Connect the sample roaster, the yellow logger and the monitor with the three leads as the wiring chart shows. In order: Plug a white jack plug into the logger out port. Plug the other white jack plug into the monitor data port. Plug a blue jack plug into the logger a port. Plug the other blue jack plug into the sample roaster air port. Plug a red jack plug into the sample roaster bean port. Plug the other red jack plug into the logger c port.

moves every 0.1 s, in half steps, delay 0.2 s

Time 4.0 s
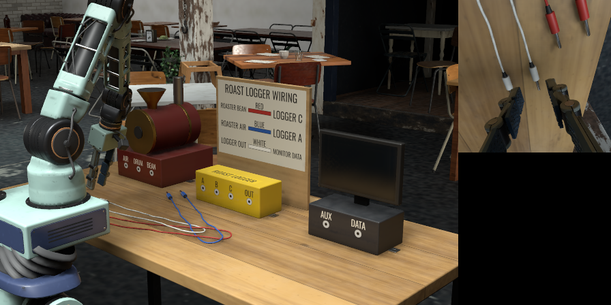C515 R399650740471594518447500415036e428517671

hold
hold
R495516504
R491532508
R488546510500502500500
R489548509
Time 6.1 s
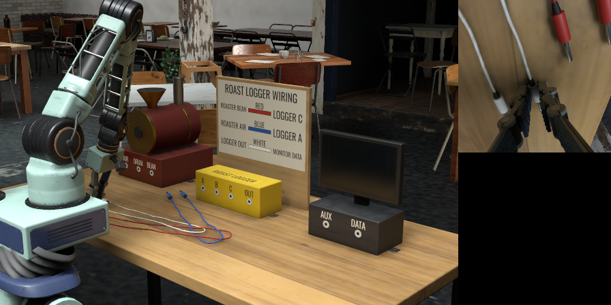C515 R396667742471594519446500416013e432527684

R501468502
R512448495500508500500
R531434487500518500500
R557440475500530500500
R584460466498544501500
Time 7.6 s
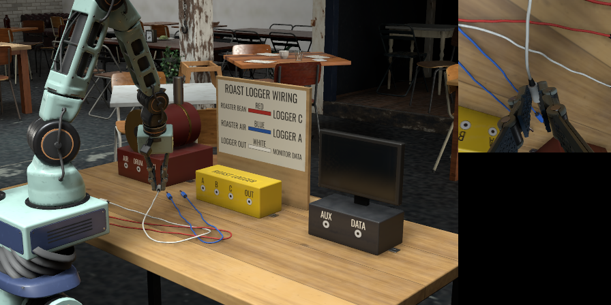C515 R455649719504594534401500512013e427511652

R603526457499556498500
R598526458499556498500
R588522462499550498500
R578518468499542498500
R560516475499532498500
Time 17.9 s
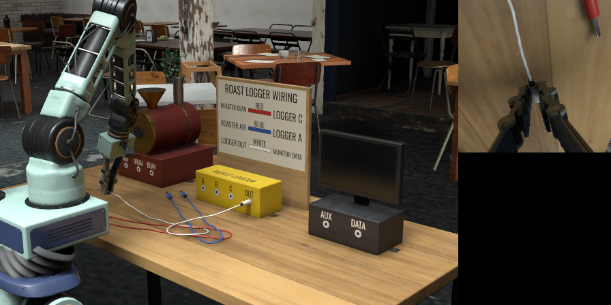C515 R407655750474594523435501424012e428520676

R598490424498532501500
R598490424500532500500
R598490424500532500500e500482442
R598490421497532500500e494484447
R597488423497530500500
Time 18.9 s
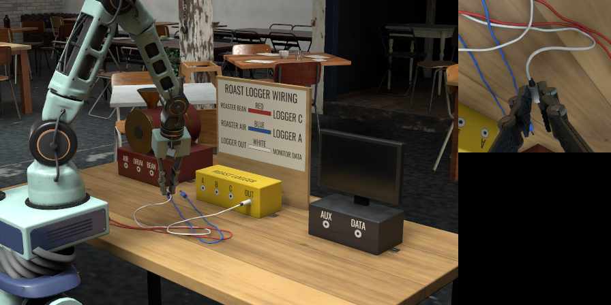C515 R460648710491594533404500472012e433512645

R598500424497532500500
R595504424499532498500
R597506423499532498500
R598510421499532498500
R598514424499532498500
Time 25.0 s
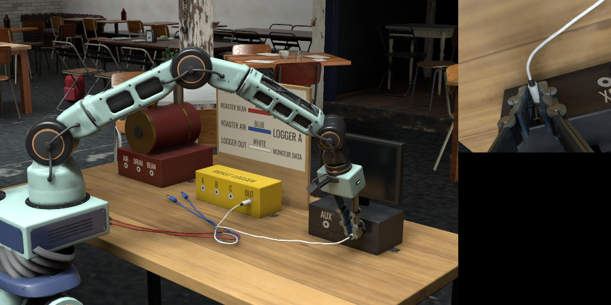C515 R575657652525593525430500571012e478554636

hold
hold
hold
hold
R500498500
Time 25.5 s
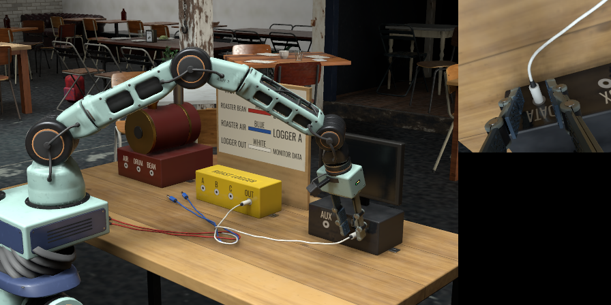C515 R574657652525594524430500571036e478554636

R492484494
R481466487
R460450490500494500500
R440448504500488500500
R422462532500482500500
R409484557500476503500
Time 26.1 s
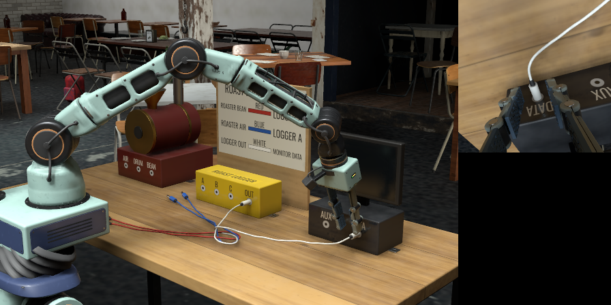C515 R568650650525594525428500569036e471542635

R403496572500472503500
R405498573500470503500
R403500575500470503500e459462519
R405500576500470503500e460464521
R402500576501470502500e462468517
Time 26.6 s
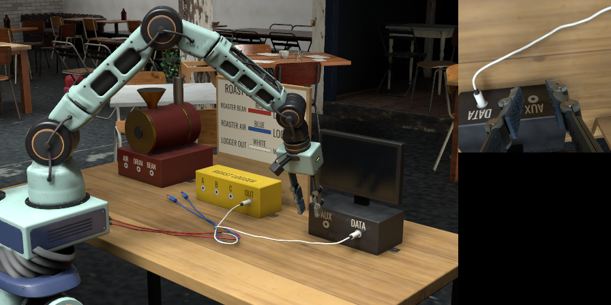C515 R541646668517594530412501548036e458528638

R402498576501470502500e462470514
R405500576498470501500
R409500578498470501500
R410502582501470502500
R412502585501470502500
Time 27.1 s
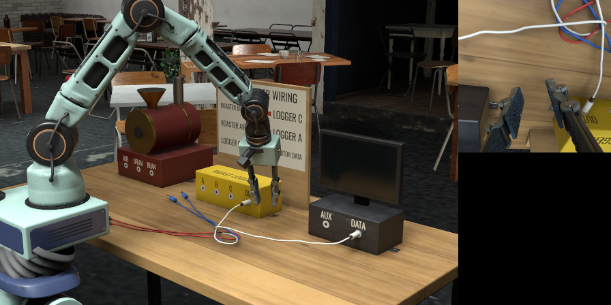C515 R515646688509594533403501522036e448520642

R416504587500470503500
R419506590500472503500
R422506593501472502500
R424506593500470500500
R427508594500470500500
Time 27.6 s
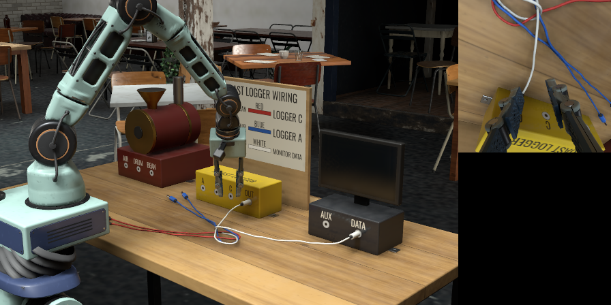C515 R494647709499594534400500498036e444518650

R426508598501470502500
R427508594501472502500
R427508594500472500500
R429506589500474500500
R435506584502474499500
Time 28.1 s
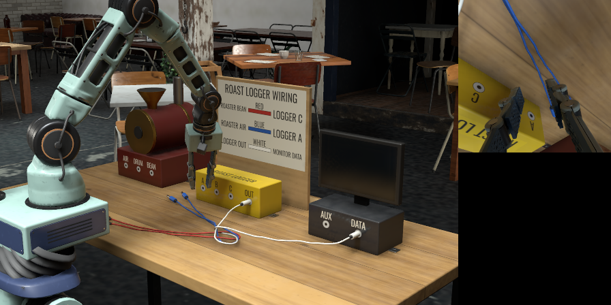C515 R473649735490594532404500471036e443522663

R446506569503478500500
R456504556501484502500
R468502540500488500500
R478502527502492499500
R490500513
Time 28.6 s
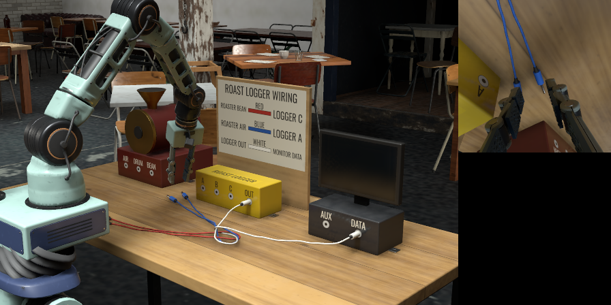C515 R458650754483594530412500452036e442526674

hold
R500500500
hold
hold
hold
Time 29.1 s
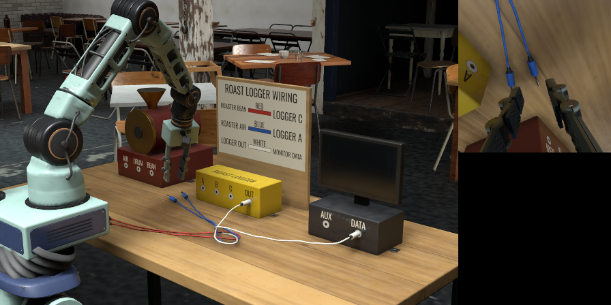C515 R456651756483594530413500450036e442527674

R500514500
R500528500
R499544498
R499552498498502501500
R499552498
R500542500
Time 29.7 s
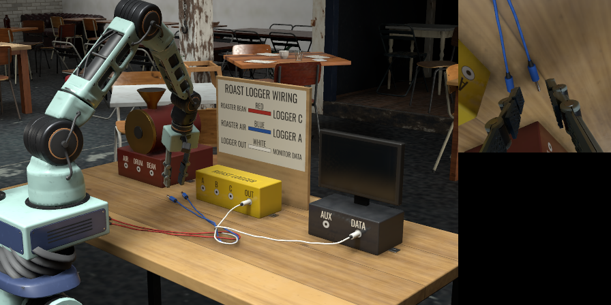C515 R455659756483594530413500450036e445531677

R499530498
R500522500
R500512500
Re494500505
hold
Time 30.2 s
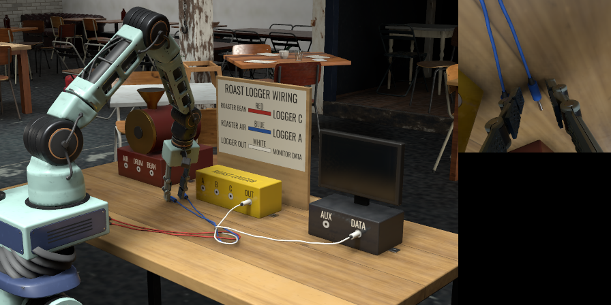C515 R455667756483594530413499451036e448535680

hold
R500500500500500500464
R500500500
hold
hold
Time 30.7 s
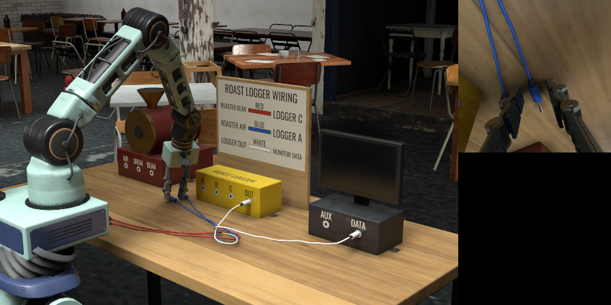C515 R455667756483594530413500451031e447535681

hold
hold
R500496500
R500480500
R500462500500502500500
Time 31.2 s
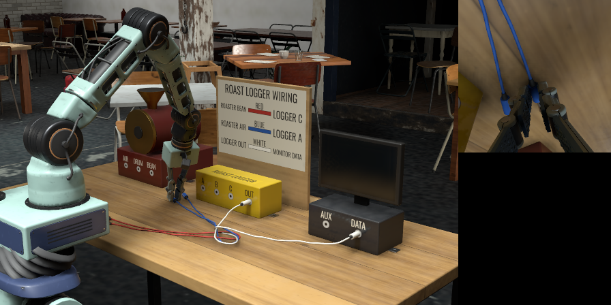C515 R455667756483594530413500451012e447535680

R500446494500512500500
R498442488500526500500
R497462481500540500500
R497488479500548500500
R498504476500552500500
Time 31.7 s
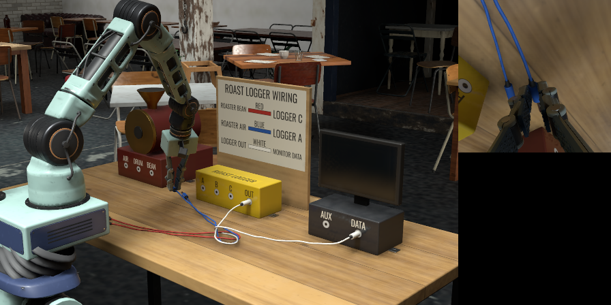C515 R455655754487594532407500463012e439525675

R498504476500554500500
R496504474500554500500
R498504476499552498500
R498504476499552498500
R498504476498554501500
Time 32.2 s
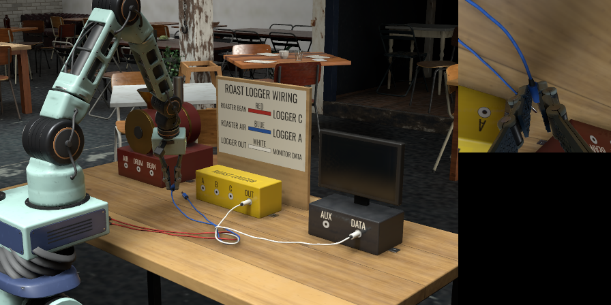C515 R455656747505594534401500516012e427520676

R498506476498552501500
R498506476499550498500
R497504479499544498500
R499502483499536498500
R500502487499526498500
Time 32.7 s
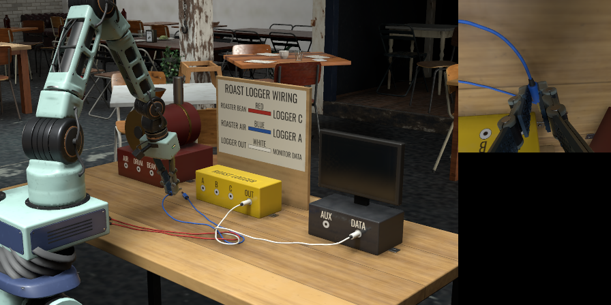C515 R454657741520594528419500559012e410518682

R499502493500518500500
hold
R500500497
hold
hold
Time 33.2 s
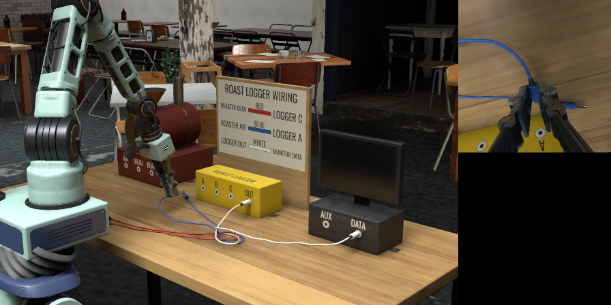C515 R454657739524594525429500570012e404519684

hold
hold
R500502500
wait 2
R499500498
hold
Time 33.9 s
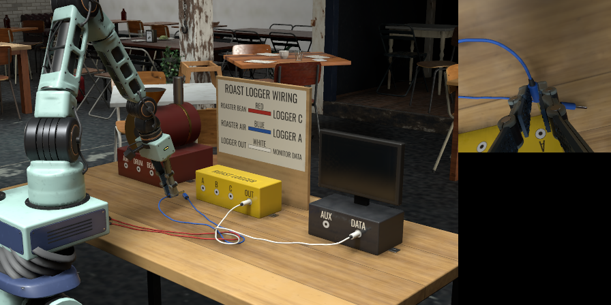C515 R454657739524594525428500570012e404519684

hold
R518500506498502501500
R536500511
R548502519497500503500
R549502521
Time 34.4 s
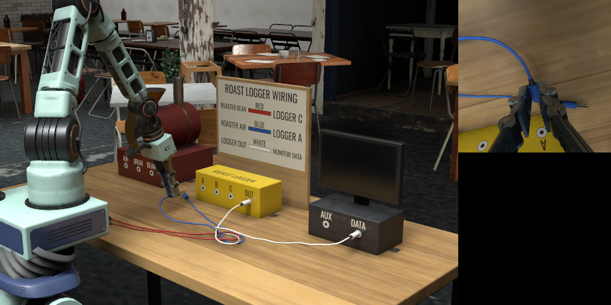C515 R457657740523594524429500570012e406520685

R542500525
R532500525
R521498522
R517500517
R514500514
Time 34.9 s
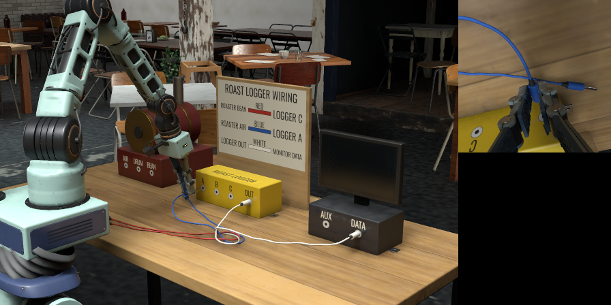C515 R467658746522595523429500570012e411524690

R512500514
R513498512
hold
hold
hold
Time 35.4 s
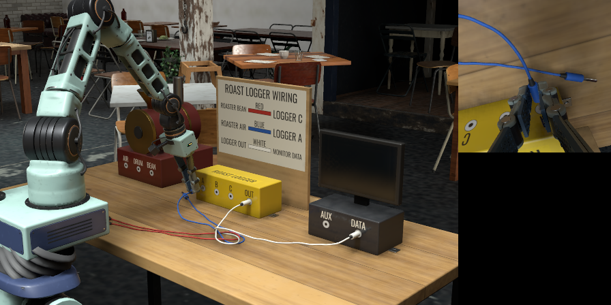C515 R470658749522595523429500570012e412526691

R505500506e492506512
R510500512498502501500e493510516
R514498517e499512514
R518498518500500497500e502510509
R517498517502500496500
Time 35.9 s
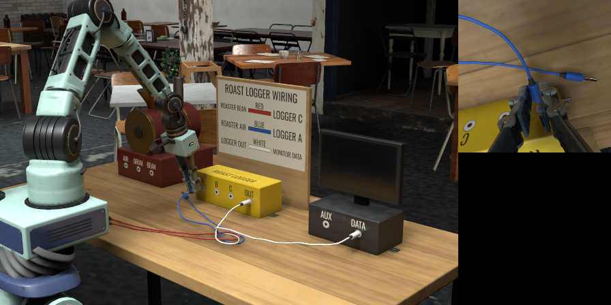C515 R471658750521595522429500571012e412527693

R521498519
R524498522505500496500
R526498525
R521500519
hold
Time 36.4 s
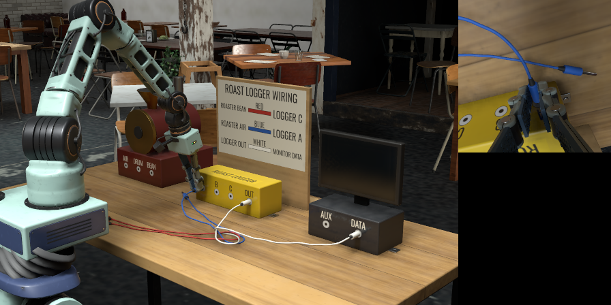C515 R473658753521595521429500570012e413529695

hold
R509500508
R503500503503500497500
R500500500
R497502497
R497502497500500500500
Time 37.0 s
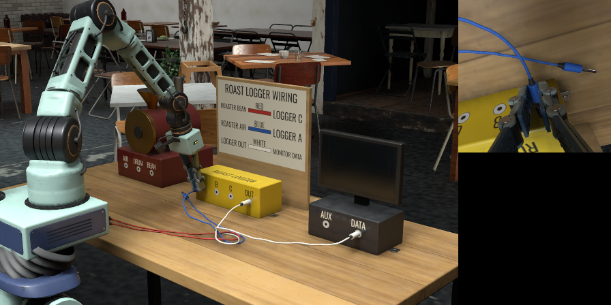C515 R473658753521595522429500570012e413529695

hold
hold
R497502497497500500524
hold
hold
